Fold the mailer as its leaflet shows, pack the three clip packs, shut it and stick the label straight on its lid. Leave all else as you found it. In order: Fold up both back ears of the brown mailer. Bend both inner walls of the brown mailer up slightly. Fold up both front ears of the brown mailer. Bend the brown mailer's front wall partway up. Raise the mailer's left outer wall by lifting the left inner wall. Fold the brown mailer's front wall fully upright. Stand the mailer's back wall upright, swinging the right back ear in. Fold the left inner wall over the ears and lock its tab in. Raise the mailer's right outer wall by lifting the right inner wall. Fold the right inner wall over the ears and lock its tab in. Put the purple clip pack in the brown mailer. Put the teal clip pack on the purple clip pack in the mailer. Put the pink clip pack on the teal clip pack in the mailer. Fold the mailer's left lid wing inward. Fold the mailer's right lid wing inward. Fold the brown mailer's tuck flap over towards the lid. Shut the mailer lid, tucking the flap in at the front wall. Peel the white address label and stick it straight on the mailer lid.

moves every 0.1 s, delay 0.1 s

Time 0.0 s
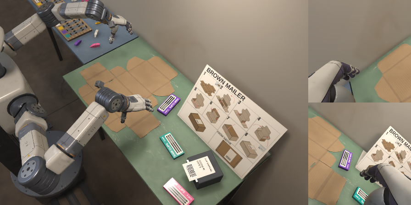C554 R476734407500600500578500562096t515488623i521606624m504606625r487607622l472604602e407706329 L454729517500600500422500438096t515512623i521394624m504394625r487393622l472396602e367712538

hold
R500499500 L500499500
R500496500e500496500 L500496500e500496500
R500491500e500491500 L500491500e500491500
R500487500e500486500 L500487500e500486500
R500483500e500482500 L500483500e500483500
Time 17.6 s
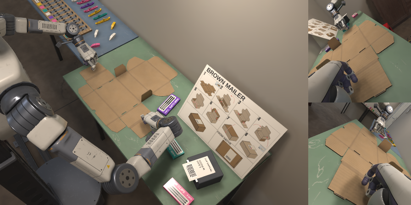C554 R490784418489598514439483577027t516517607i516576607m506544574r490540566l479539559e468719331 L407784515512598487433518572028t516483607i516423607m506457574r490460566l479461559e319708514

R496502504 L503503494
R495502506 L505503493
R495502506 L506502494
R497502505 L504502496
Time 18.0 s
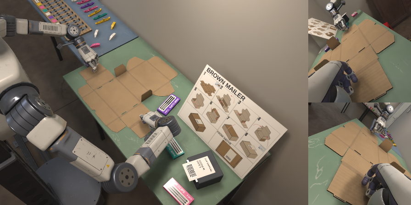C554 R489785419490599514439483577027t516518607i516576607m506544574r490540566l479539559e468720332 L408785513512599488433517572027t516482607i516423607m506457574r490460566l479461559e320708514

R497501504 L503502496
R497498503t500501499 L503499496
R497495503 L503495496
R497491503 L503491496e499494503
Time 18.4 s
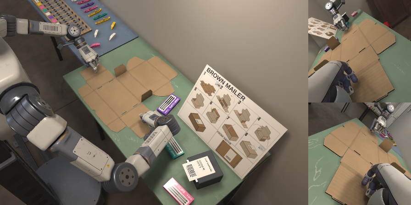C554 R488785420490599513439484577029t516516607i516576607m506544574r490540566l479539559e468720332 L408784513512599488433517572029t516484607i516423607m506457574r490460566l479461559e320708514

R496487504t500503498 L503487496t499497498
R495484505t499503498 L504484494
R493482508t499504498 L506482492t499496497
R491480511 L509481489t499495497
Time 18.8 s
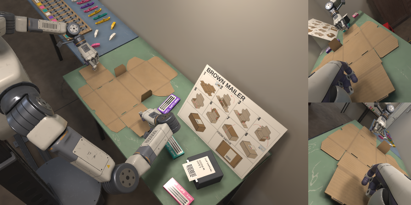C554 R488781420490599513439483577029t517515607i516576607m506544574r490540566l479539559e469718331 L409781513512599488433517572030t517485608i516423607m506457574r490460566l479461559e318706515

R488480514t499504498e506494501 L512480485
R485483517t499505498 L515482482t499495497
R486486517 L515486482
R494488508t499504498 L507489492t499497498
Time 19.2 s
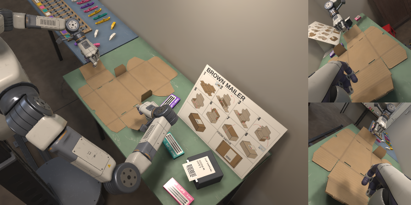C554 R484770424491599513439484577028t517517606i516576607m506544574r490540566l479539559e471715330 L412770508512599489433516572027t516482606i516423607m506457574r490460566l479461559e318702517

R502489496t499502499 L496489502
R499491487t500498500 L487491501t500502501
R486496482t500497501 L481496490t501504501
R476500477 L473499481t501504501
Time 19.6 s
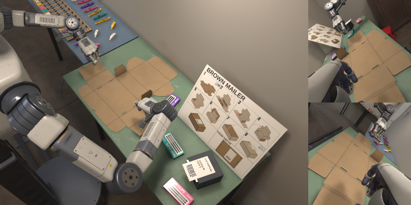C554 R483766424489599513439483577024t516521605i516576607m506544574r490540566l479539559e471714328 L412766507512599487433517572024t516479605i516423607m506457574r490460566l479461559e316700518

R471502475t500498501 L470502475e472485497
R467508481 L476508470
R465515491 L486515467
R466521504 L499521466
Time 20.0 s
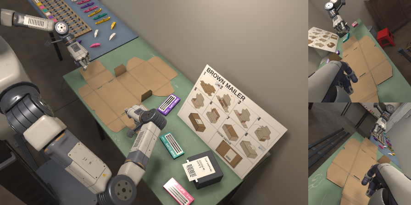C554 R471767414490599514439483577027t516518606i516576607m506544574r490540566l479539559e467710316 L400767496512598488433517572027t516482606i516423607m506457574r490460566l479461559e305696516

R469523514 L508523467
R476519515 L510519474
R483514512 L508514480
R491507506 L504507490
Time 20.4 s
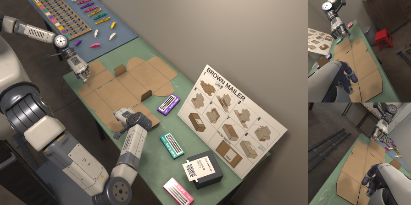C554 R458776418489598513439483577027t516518607i516576607m506544574r490540566l479539559e463716317 L402776483512598487433517572027t516482606i516423607m506457574r490460566l479461559e308702514

L501502497
hold
R500500500
hold
hold
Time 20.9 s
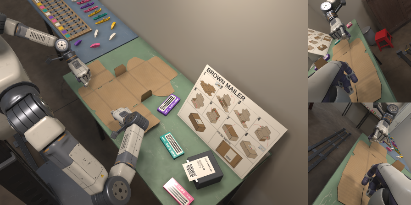C554 R455778419489598514439483577027t516518607i516576607m506544574r490540566l479539559e462717319 L403778480512598487433517572027t516482606i516423607m506457574r490460566l479461559e309703514

R499511500 L500511499
R498520500 L501521498
R498519501 L501519497
R498511502 L502511498
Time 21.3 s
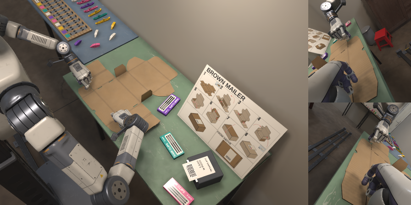C554 R455783419489598514439483577027t516518607i516576607m506544574r490540566l479539559e461719319 L403783480512598487433518572027t516482606i516423607m506457574r490460566l479461559e310706513

R497505503 L503505497
R496502505 L503502496
R496502506 L504502495
R496502506 L505502495t500501500
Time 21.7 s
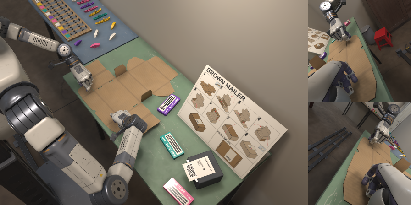C554 R453785421490599514439483577027t516518606i516576607m506544574r490540566l479539559e460721321 L404785478512599488433517572027t516482606i516423607m506457574r490460566l479461559e311708512

hold
R497501503 L502502496t499499500
R497499503 L502499496
R497496503t500502499 L502496497e502497503
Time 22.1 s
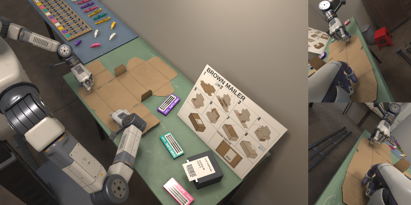C554 R453785422490599513439484577029t516516607i516576607m506544574r490540566l479539559e460721322 L405784478512599488433516572029t516484607i516423607m506457574r490460566l479461559e312708512

R497492503 L503493496t499497499
R497489503t500503498 L503490496
R495487504t499504498 L504487495t499496498
R494486506 L505486493t499495497
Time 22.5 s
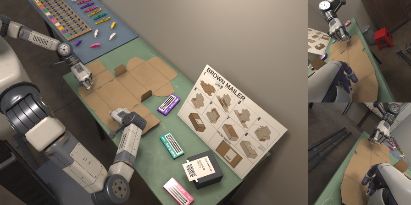C554 R453782422490599513439483577030t517515608i516576607m506544574r490540566l479539559e461721321 L405782477512599488433517572030t516485608i516423607m506457574r490460566l479461559e312706513

R493485509 L507485491
R491485511t499505497 L509485488t499494497
R488486514t499506497 L511486485t499494497
R486488516t498506497 L514488483t499494497
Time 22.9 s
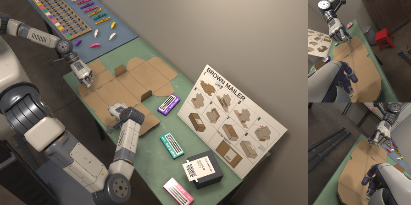C554 R451776424490599513439484577029t517515607i516576607m506544574r490540566l479539559e463719321 L407776476512599488433516572030t516485607i516423607m506457574r490460566l479461559e312704514

R484493518 L516493481
R484498520501499502500 L517498480
R484504520505499505500t499499500 L517505481494500496500
R485509520509500508500t500496501 L516509481490500492500t500503501
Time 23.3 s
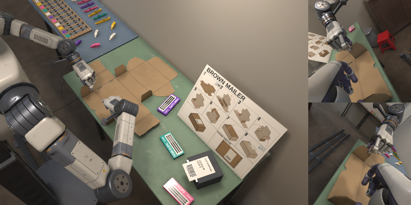C554 R445770430490598514438483577021t515523604i516576607m506544574r490540566l479539559e463722326 L412770469512599488433517572022t515477604i516423607m506457574r490460566l479461559e317706515

R486512518511500510500t500494502 L515512483488501491500t500506502
R486509518512500511500t501494502 L516509484488500490500t500506502
R490510513511500509500t500495501 L511510488490499490500t500505502
R493515507509500506500t500496501 L505515491493500492500t500504501
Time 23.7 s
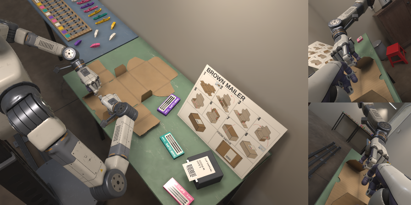C554 R438773439475592530442461572026t516518606i516576607m506544574r490540566l479539559e457728329 L420773460526592472437538568026t516481606i516423607m506457574r490460566l479461559e319714510

R496518504 L503518495t500503501
R498517503500500500500 L503517498500500500500
R499511502 L502511499e504502499
R501503499t501500500 L499503501
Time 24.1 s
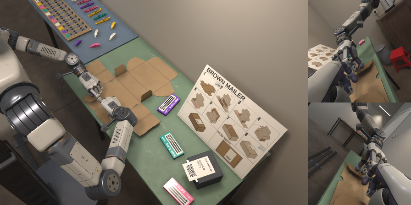C554 R436780441472590534444456570029t516516607i516576607m506544574r490540566l479539559e452733331 L422780458530590468439544566029t516484607i516423607m506457574r490460566l479461559e319721505

R504493494498500499500 L495493506501500501500t501500500
R509484489497500497500 L490483512503500503500
R515474483495500496500 L485472519505500505500t501500499
R519468481494501495500e523474484 L481466521506499506500t500499499
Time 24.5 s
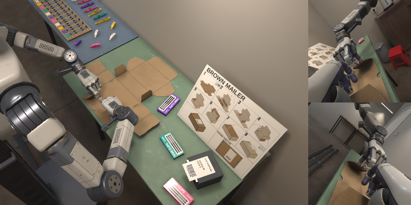C554 R438777439474591532443459571028t516516607i516576607m506544574r490540566l479539559e455730329 L420777461528591470438541567029t516484607i516423607m506457574r490460566l479461559e318717508

R523470494493501492500t500501499 L483471515506493506500
R524478511492502489500 L488481505504487505500
R523487529492503487500t500501500 L493490497502483503500
R521495540493503486500 L497497493500482502500
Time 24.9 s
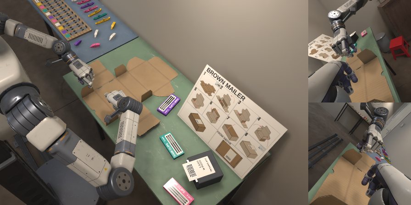C554 R449765437489597522440476576027t516517606i516576607m506544574r490540566l479539559e464722328 L412765467523596481426529561028t516483606i516423607m506457574r490460566l479461559e311704514

R521499544493503486500 L498499490500482501500
R520501542493503486500 L499500489500482501500
R515510532495503489500 L499500489500481501500
R510520521497502493500 L499500490501481502500
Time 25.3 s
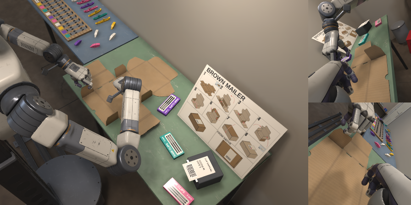C554 R459765455509599511441497580027t516517607i516576607m506544574r490540566l479539559e469723349 L411764463525596488412528539028t516483606i516423607m506457574r490460566l479461559e305707510

R505528510499501496500 L499499491501481502500
R501531503 L500500491501481501500
R499532500 L500502491502481501500
R499530500 L501503491501481502500e496530462
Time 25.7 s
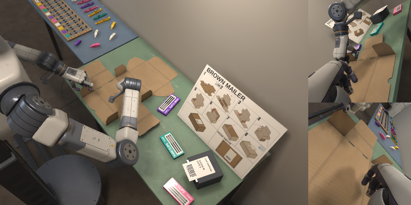C554 R461777459514599509442501581027t516517607i516576607m506544574r490540566l479539559e467726356 L411764459525597496404525513028t516483606i516423607m506457574r490460566l479461559e299720497

R500524499 L502505492501481502500e500528461
R501517499 L504508492501482502500
R500510500 L505512492500482502500
L506514492500482502500
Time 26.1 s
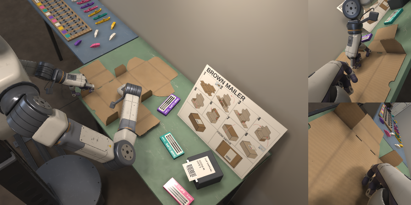C554 R461785459514598510442501581027t516517607i516575606m506544574r490540566l479539559e464729356 L412766456523597502403523489028t516483606i516423607m506457574r490460566l479461559e299732480

Ri500501502 L507514493500482502500
Ri500502502 L507514494500482502500
L507514494500482502500
Rt499500500i499502502 L507514494500483502500
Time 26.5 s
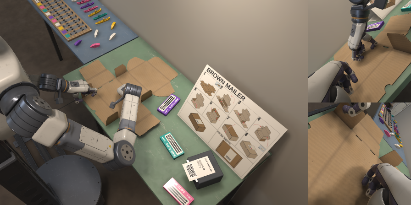C554 R461785459515598510442500581027t516517607i517575606m506544574r490540566l479539559e464729356 L414772453519598507409520463028t516483606i516423607m506457574r490460566l479461559e303741460

L506511495500486502500
Ri499503503 L504508497500490501500
L502504499500494500500
L501501500500498500500
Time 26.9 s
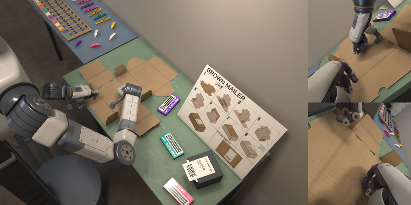C554 R461785459515598510442500581027t516517607i516575606m506544574r490540566l479539559e464729356 L416777451514598510419518444028t516483606i516423607m506457574r490460566l479461559e307745445

Ri499504503
Ri499505503
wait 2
Rt500499500i498506504 L501501501
Ri499506504
hold
Ri499507504
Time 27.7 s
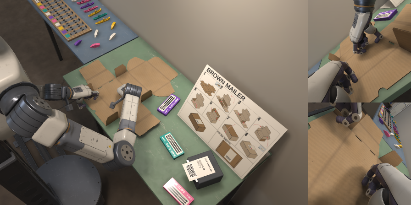C554 R461785460514598511442500581027t516517607i516575607m506544574r490540566l479539559e464729356 L416777451514598511420518443028t516483606i516423607m506457574r490460566l479461559e308745444

hold
Rt500501500
R500508499i498508504
R500510499
R500512499
R500513499i498509504
Rt500499500
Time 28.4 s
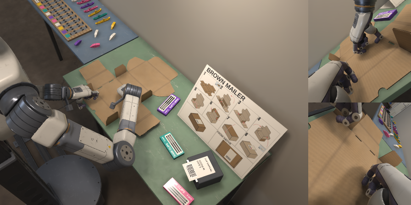C554 R461785459514598511442499581026t516518606i516575607m506544574r490540566l479539559e464729356 L416777450514598511420518443028t516483606i516423607m506457574r490460566l479461559e308745444

hold
Rt501499500
Ri498510505
hold
R500513499 L503507503
R500514499 L506518504
Ri498511505 L506521504e503502505
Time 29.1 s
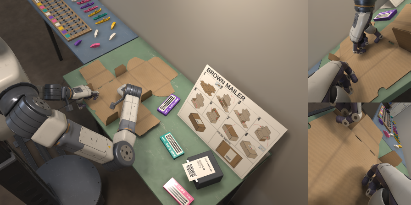C554 R461785459514598511442499581027t516518606i516575607m506544574r490540566l479539559e464729356 L416778451514598511420518443028t516483606i516423607m506457574r490460566l479461559e308745444

L504516504e502501505
L503509503
Rt502498500i498512505 L503504503
L505502505
